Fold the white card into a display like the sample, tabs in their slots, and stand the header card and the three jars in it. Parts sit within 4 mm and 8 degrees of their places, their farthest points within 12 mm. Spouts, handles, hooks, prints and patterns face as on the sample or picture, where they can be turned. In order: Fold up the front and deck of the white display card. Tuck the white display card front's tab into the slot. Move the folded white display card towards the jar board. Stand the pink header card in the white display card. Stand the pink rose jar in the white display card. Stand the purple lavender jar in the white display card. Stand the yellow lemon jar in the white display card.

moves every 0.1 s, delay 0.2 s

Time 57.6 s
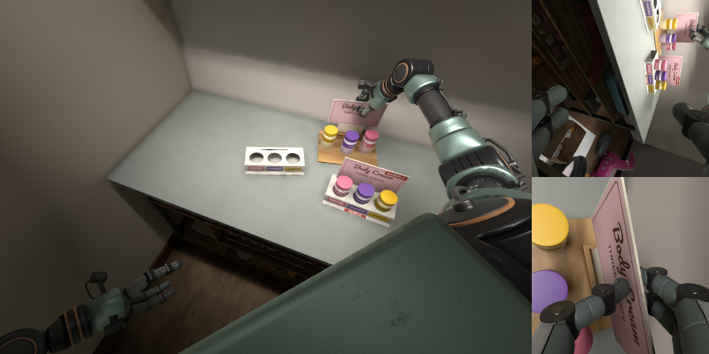C554 R585629424480585549528457586000t500500641i512514647m488514647e603588316 L448637280569547555540412525100t500559645i512442647m488442647e419614169

R465482510500498499500
R455493512500497498500
R451498510501497498500
R450499504501498498500
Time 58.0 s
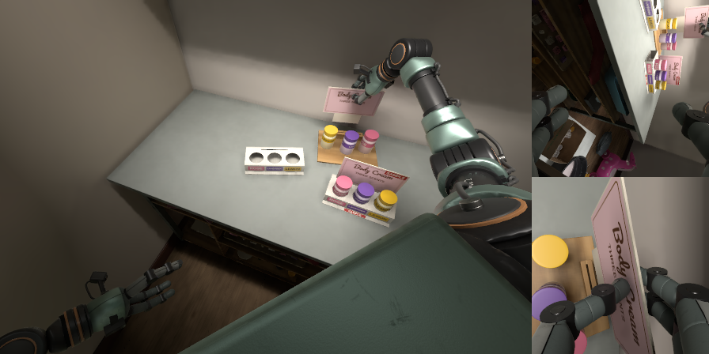C554 R574619427480585549526457586000t500500641i512514647m488514647e592590323 L448637281569547555540412525100t500559645i512442647m488442647e419614170

R451499494501498498500
R451499485500497499500
R455499478500497499500
R458499474500498498500
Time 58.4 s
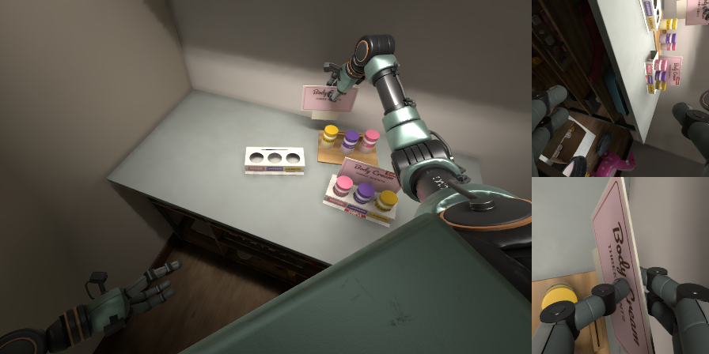C554 R555619428480585549522455587000t500500641i512514647m488514647e581594326 L448637280569547555540412525100t500559645i512442647m488442647e419614169

R458499471500498499500
R458500471500497499500
R459500471500497499500
R459499470500497499500
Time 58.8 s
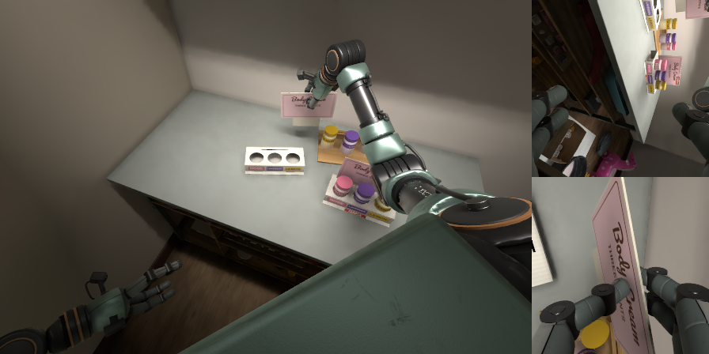C554 R533619416480585548517455587000t500500641i512514647m488514647e570605322 L448637280569547555540412525100t500559645i512442647m488442647e419614169

R459499471500497498500
R461501472
R470507479500499499500
R481513486
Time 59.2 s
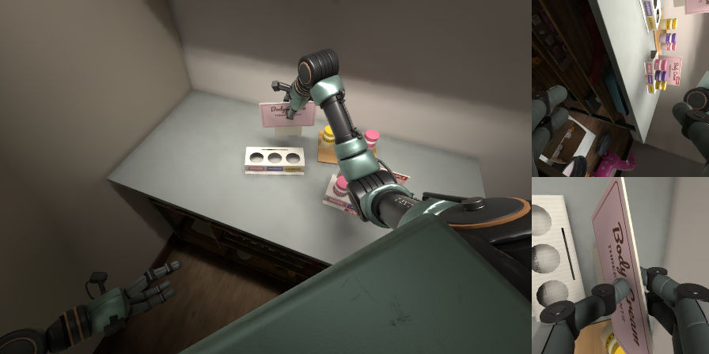C554 R515619404481586548512454588000t500500641i512514647m488514647e556613316 L448637280569547555540412525100t500559645i512442647m488442647e419614169

R492514493500499500500
R499511498
R501505500
hold
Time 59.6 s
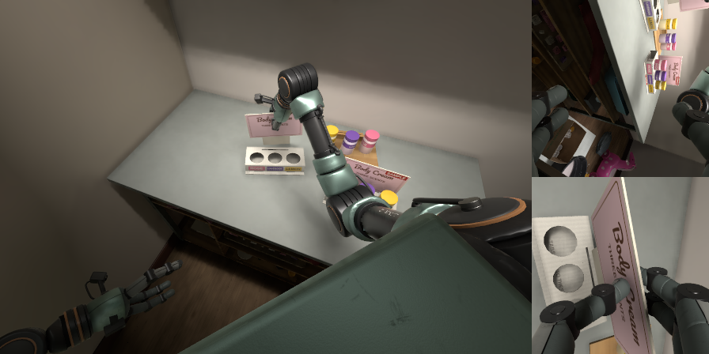C554 R508624399481586547511454588000t500500641i512514647m488514647e551616312 L448637280569547555540412525100t500559645i512442647m488442647e419614170

hold
hold
R501499499
hold
R502500500
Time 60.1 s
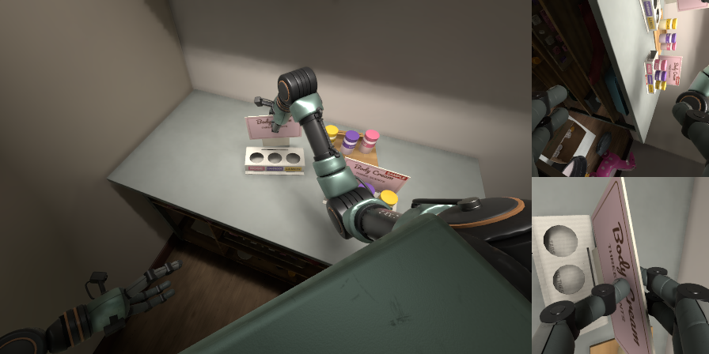C554 R508625399481586547511454588000t500500641i512514647m488514647e551616311 L448637280569547555540412525100t500559645i512442647m488442647e419614169

hold
R501499499
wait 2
R501501500499500500500
R501502500498500501500
R501502501498500502500
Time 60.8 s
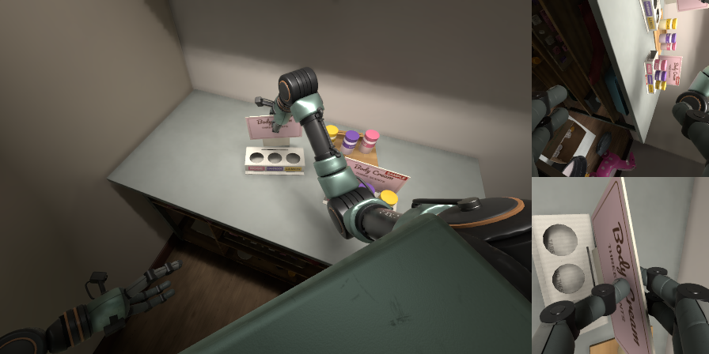C554 R508626399480586547511454588000t500500641i512514647m488514647e552616312 L448637280569547555540412525100t500559645i512442647m488442647e419614169

R501502501498500501500
hold
R500500499
hold
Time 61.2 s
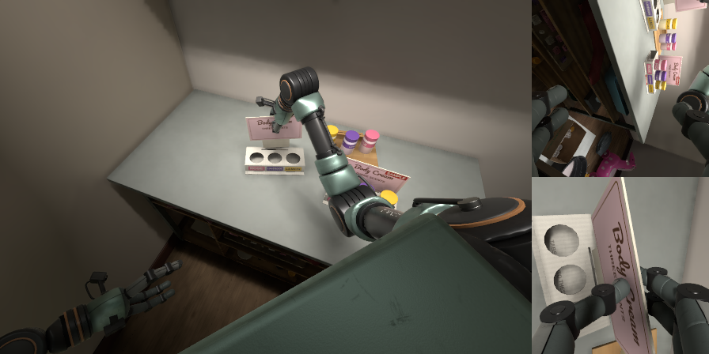C554 R508627400479587544512457590000t500500641i512514647m488514647e552616313 L448637280569547555540412525100t500559645i512442647m488442647e419614169

hold
R500501499
R500503499499499501500
R500504499
R500504499
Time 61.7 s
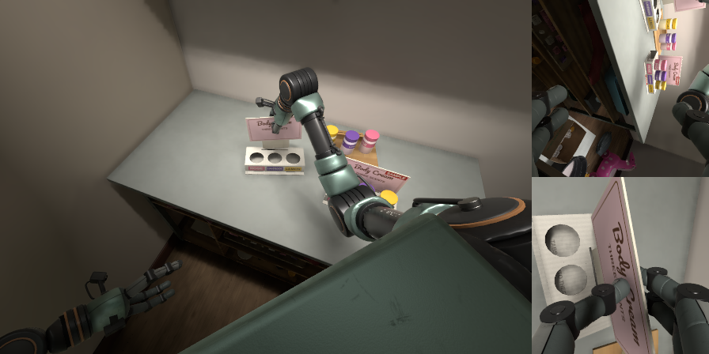C554 R508628400479587544512457590000t500500641i512514647m488514647e552616312 L448637280569547555540412525100t500559645i512442647m488442647e419614169

R499504499500500501500
R500503499500500502500
R503502499501500504500
R506502499501500505500
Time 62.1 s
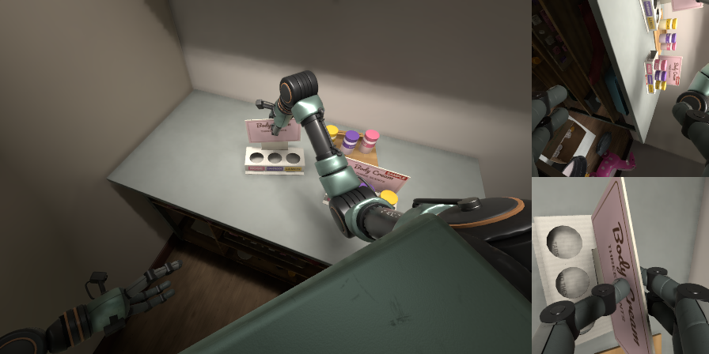C554 R508630400477587543512458590000t500500641i512514647m488514647e553616312 L448637280569547555540412525100t500559645i512442647m488442647e419614169

R507501499500500505500
R505501499500500504500
hold
hold
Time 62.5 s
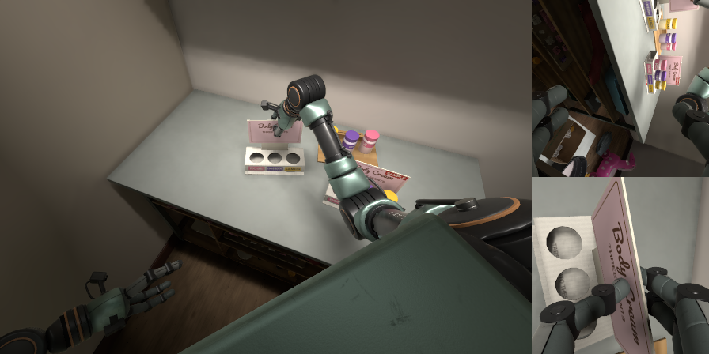C554 R510631399471585544515459590000t500500641i512514647m488514647e560617311 L448637280569547555540412525100t500559645i512442647m488442647e419614169

hold
hold
R501504499499500500500
R501509500
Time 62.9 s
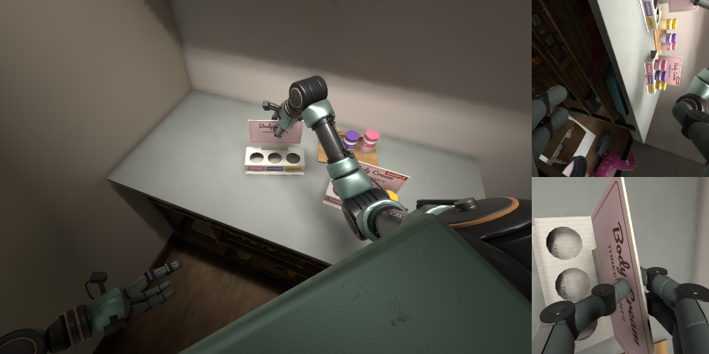C554 R510631400471585544515459590000t500500641i512514647m488514647e560617311 L448637280569547555540412525100t500559645i512442647m488442647e419614169

R501513501499500500500
R501514501499500500500
R501511500
R501506499
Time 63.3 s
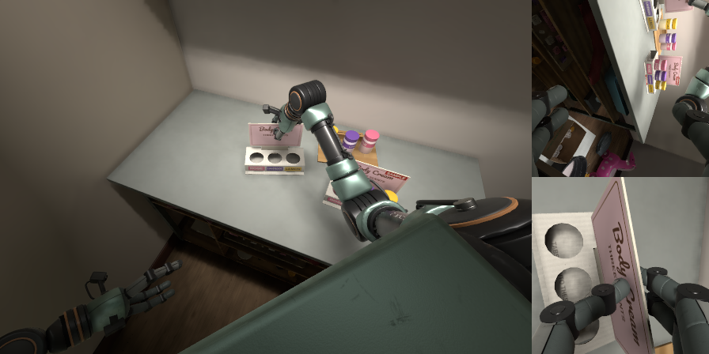C554 R510637400471586542515460591000t500500641i512514647m488514647e560617310 L448637280569547555540412525100t500559645i512442647m488442647e419614169

R500502499
R500500499
hold
hold
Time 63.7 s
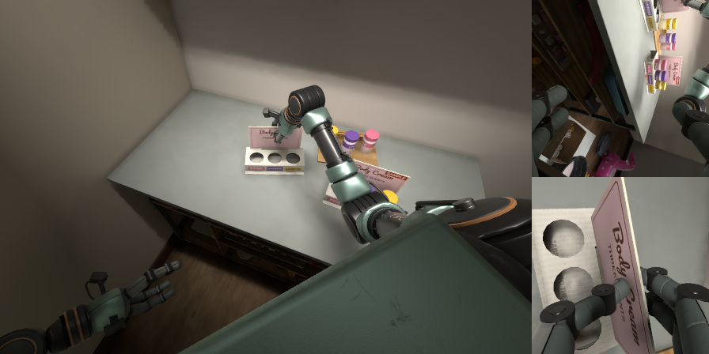C554 R510639400471586542515460591000t500500641i512514647m488514647e560618309 L448637280569547555540412525100t500559645i512442647m488442647e419614169

Rt500501499i500499500m500499500
R500498499t500499500i500499500m500499500
Rt500499500i500501500m500501500
R501497499t500498500i500503500m500503500
R501493499t500497500i500504500m500504500
R502489498t500487501i500507499m500508499
R503482496t500477503i500514499m500514499
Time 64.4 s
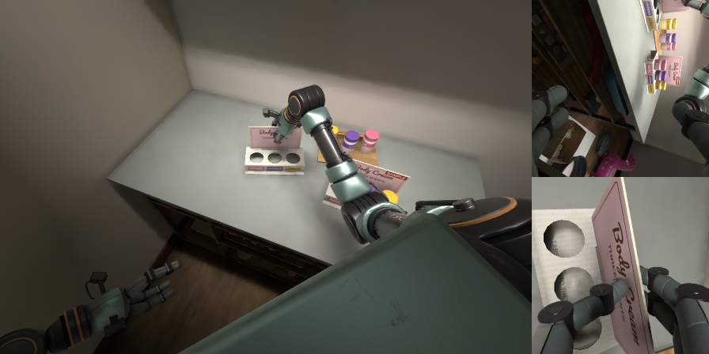C554 R510638400471586542515461591001t500498641i512516648m488516647e560617309 L448637280569547555540412525100t500559645i512442647m488442647e419614169

R505476495t500470503i500520499m500521499
R512473496499499497500t500475503m500517500
R522475497498497494500t500484501m500509500
R534486501498494490500i500503500
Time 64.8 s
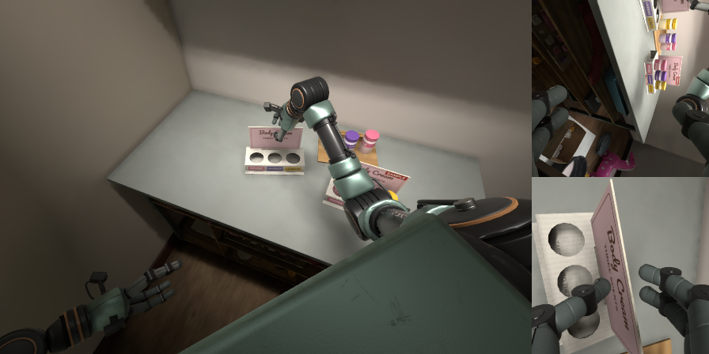C554 R511631399471586542515460591035t500477644i512529647m488529647e562616311 L448637280569547555540412525100t500559645i512442647m488442647e419614169

R544499504497493486500i500501500
R548504505496492485500
R548504504497492485500t500499500
R549504504497492484500
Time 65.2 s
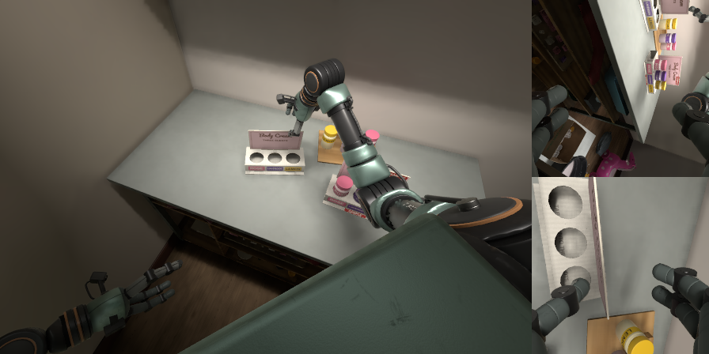C554 R528626399483592537500463593059t500462645i512538647m488538647e572609317 L448637280569547555540412525100t500559645i512442647m488442647e419614169

R548505504497492484500
R548504505497492484500
R547505505497492485500
R547505505497492485500
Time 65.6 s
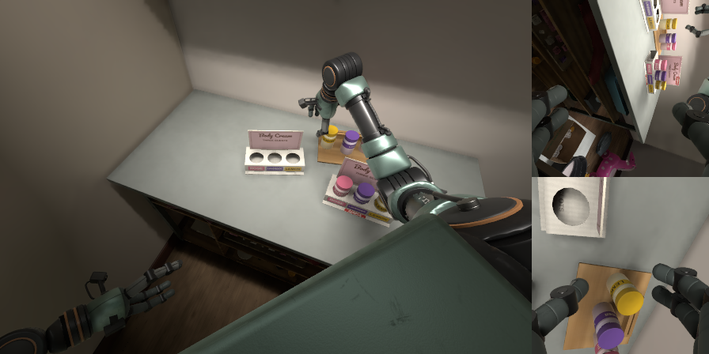C554 R549629402501595531480470593060t500461645i512538647m488538647e581604318 L448637280569547555540412525100t500559645i512442647m488442647e419614169

R548505504497492484500
R547504504497492484500
R548504504497492484500
R546504504497492485500
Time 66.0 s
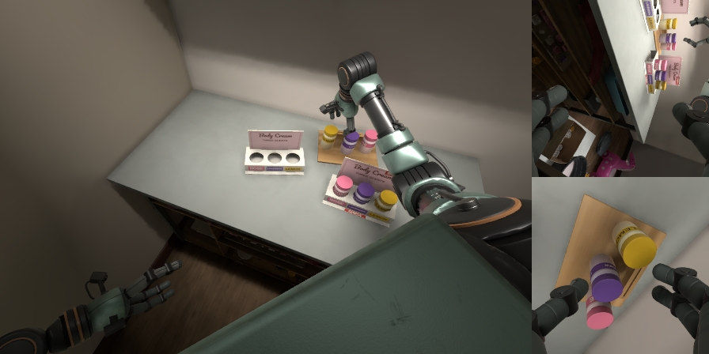C554 R571631404519594528462481591060t500461645i512538647m488538647e587601318 L448637280569547555540412525100t500559645i512442647m488442647e419614169

R545505504497492485500
R538505503498493487500
R530505502499495490500
R517507501499497495500
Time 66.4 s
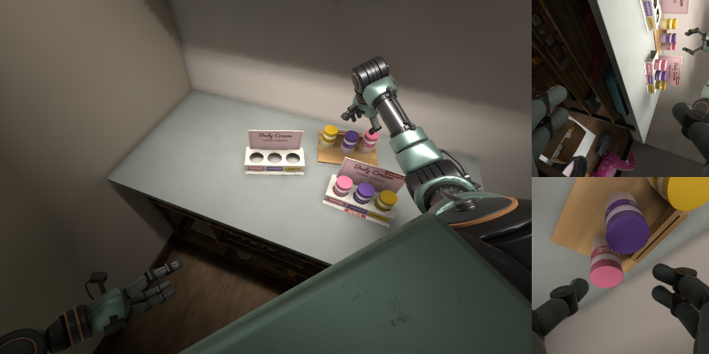C554 R589633406535590526450494586060t500461645i512538647m488538647e591599317 L448637280569547555540412525100t500559645i512442647m488442647e419614169

R506508500500499498500
R501505499
hold
hold
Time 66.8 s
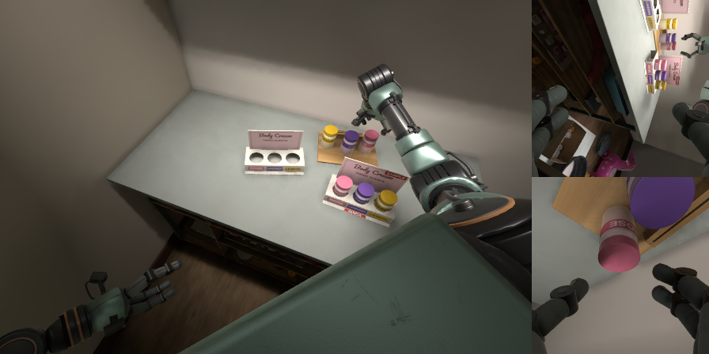C554 R598637407542587527445500584060t500461645i512538647m488538647e593599315 L448637280569547555540412525100t500559645i512442647m488442647e419614169

hold
hold
R499498499
hold
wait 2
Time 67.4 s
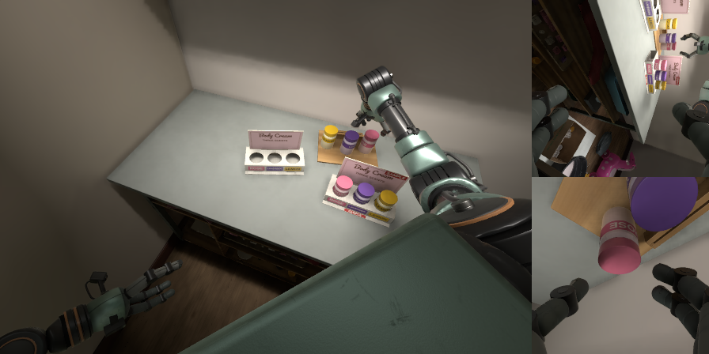C554 R598637407542587527445500584060t500461645i512538647m488538647e593599315 L448637280569547555540412525100t500559645i512442647m488442647e419614169

R497496499500501501500t500508500i500492500m500492500
R494493498500501502500t500512500i500488500m500488500
R486492497499502505500t500512500i500488500m500488500
R477494496498503509500t500501500i500499500m500499500
R468494495498505512500t500504499i500496499m500496499
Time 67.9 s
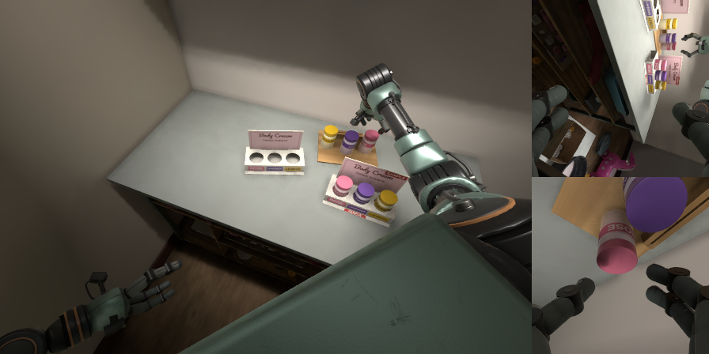C554 R596635407540588526446499584044t500469645i512530647m488530647e592599316 L448637280569547555540412525100t500559645i512442647m488442647e419614169

R462493495497506514500t500503500i500496500m500496500
R460492495497506516500t500505500i500495500
R460493494497506516500t500504500i500496500m500496500
R460493494498506516500
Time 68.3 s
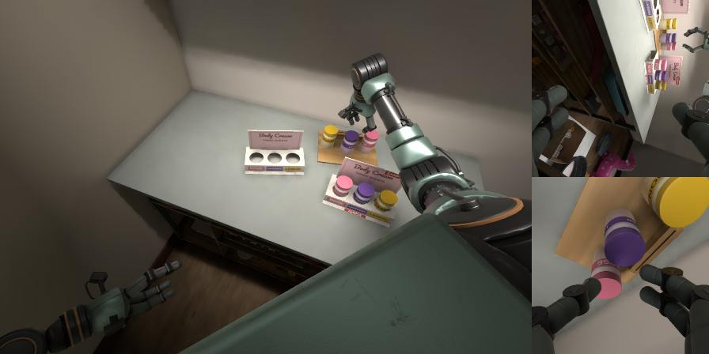C554 R581633405524595520454493588034t500474645i512525647m488525646e588599319 L448637280569547555540412525100t500559645i512442647m488442647e419614169

R459493494497506517500t500501500
R460493494497506516500t500502499i500497499m500498499
R459493494497507516500t500499500i500499500m500501500
R459494494497506517500t500500501m500500501
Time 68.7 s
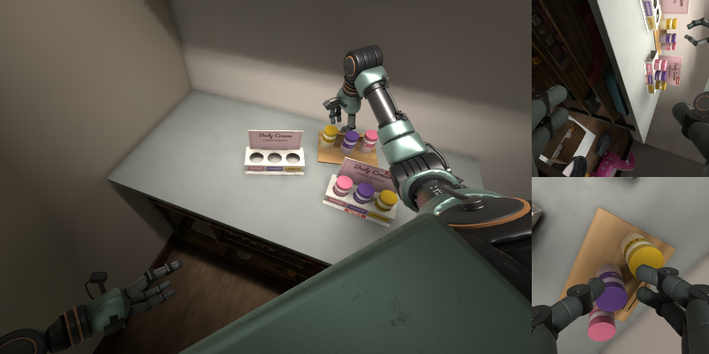C554 R562631403502599515465487593029t500477645i512522647m488523646e583599322 L448637280569547555540412525100t500559645i512442647m488442647e419614169

R460493494498506516500m500500501
R459493494497506517500
R461494494497506516500
R460495494497506516500
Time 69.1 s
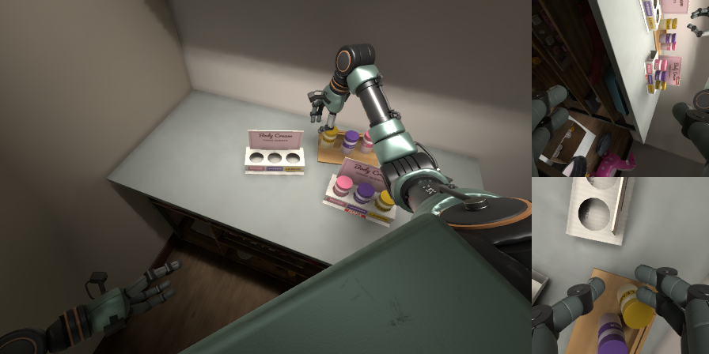C554 R544628400480597512478484596028t500477646i512522646m488522647e579600323 L448637280569547555540412525100t500559645i512442647m488442647e419614169

R460495493497506516500
R461494494498506516500
R461494494498506516500
R466495494498506514500
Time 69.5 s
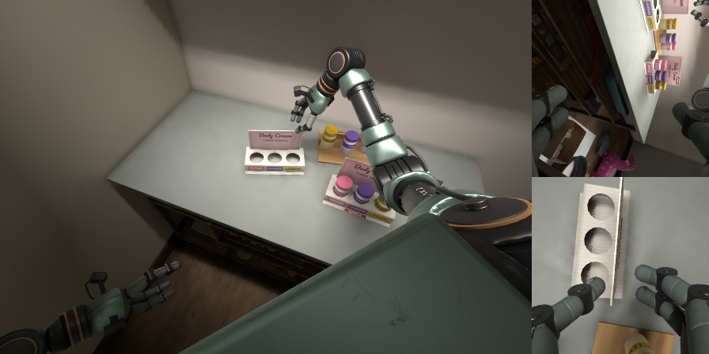C554 R526626398458590510491485598028t500477646i512522646m488522647e575602323 L448637280569547555540412525100t500559645i512442647m488442647e419614169

R474496496498504511500
R484500498499502507500
R493503499500501503500
R498503499
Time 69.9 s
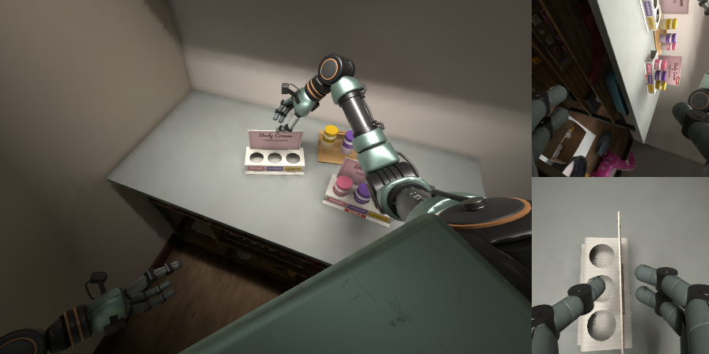C554 R511625397442581511501487599028t500477646i512522647m488522647e571606321 L448637280569547555540412525100t500559645i512442647m488442647e419614169

R500500499500500501500
hold
hold
hold
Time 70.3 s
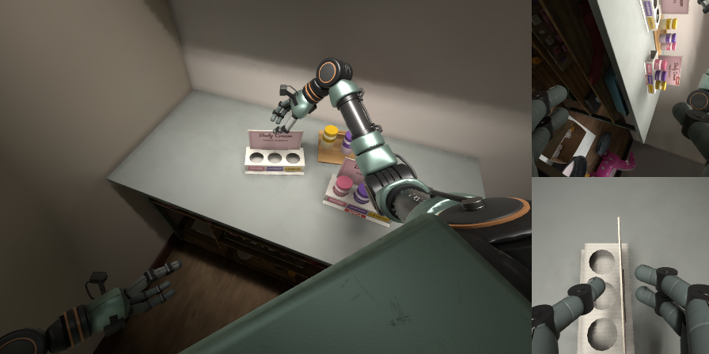C554 R510626396441580511502487599028t500477646i512522647m488522647e571606320 L448637280569547555540412525100t500559645i512442647m488442647e419614169

hold
R502502499t500506500i500495500m500494500
R504506500
R505513501i500495500
R504519501t500503499i500498500m500497499
R500522501t500501500i500498500m500499500
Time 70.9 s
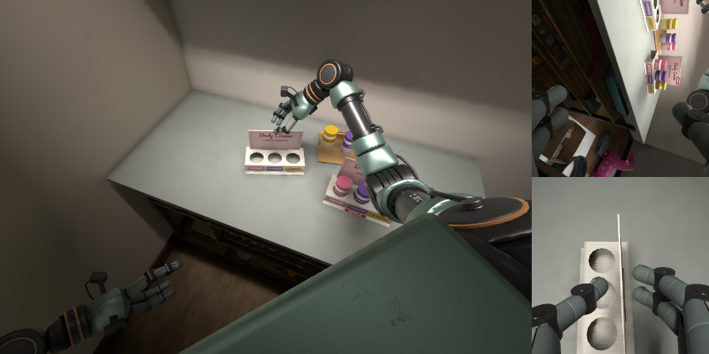C554 R511628397441580511502487599019t500482646i512518647m488517647e572607319 L448637280569547555540412525100t500559645i512442647m488442647e419614169

R497521502m500499500
R496515502
R497509500
hold
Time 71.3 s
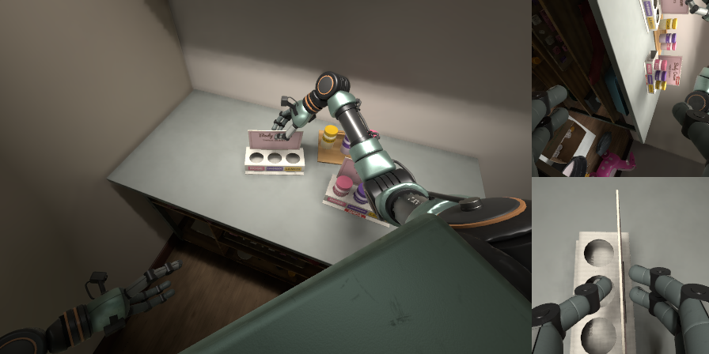C554 R511636398441580511502487599016t500483646i512516647m488516647e571608318 L448637280569547555540412525100t500559645i512442647m488442647e419614169

R500500499
hold
hold
Rt500505500i500496500m500496500
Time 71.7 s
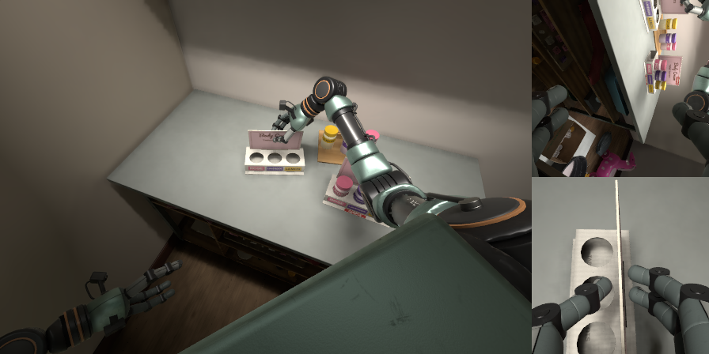C554 R511639398441580511502487599015t500483646i512515646m488516647e570609318 L448637280569547555540412525100t500559645i512442647m488442647e419614169

R500499499t500506500i500495500m500495500
Rt500506500i500495500m500495500
Rt500506500i500495500m500494500
Rt500506500i500495500m500495500
Ri500495500m500494500
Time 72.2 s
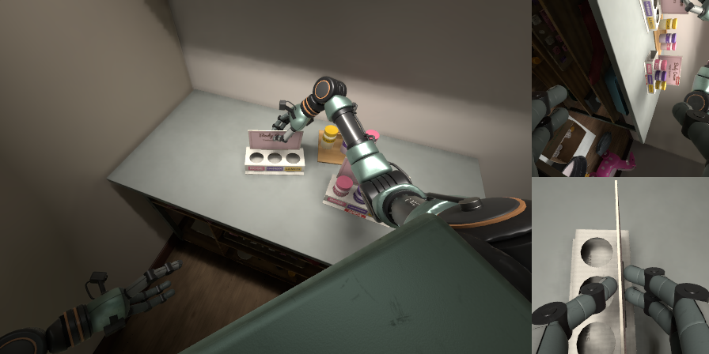C554 R511639398441580511502487599003t500490646i512510647m488510647e569609318 L448637280569547555540412525100t500559645i512442647m488442647e419614169

Rt500502499i500499500m500498499
Rt500509495i500494497m500493496
Rt500517491i500489494m500488494
Rt500521488i500484492m500484492
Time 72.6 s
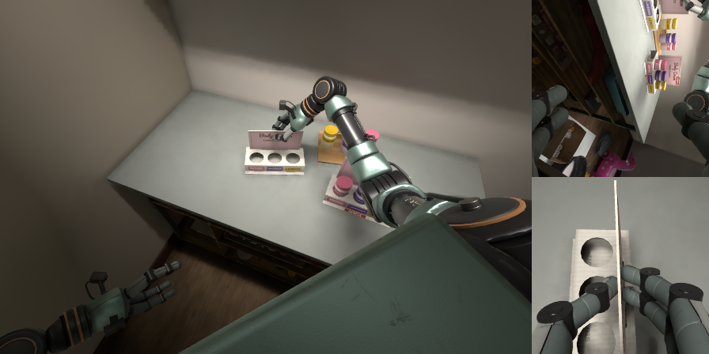C554 R511639398441580511502487599000t500492646i512508647m488508647e569609318 L448637280569547555540412525100t500559645i512442647m488442647e419614169

hold
R500498499m500484492
R500496499
R500493499
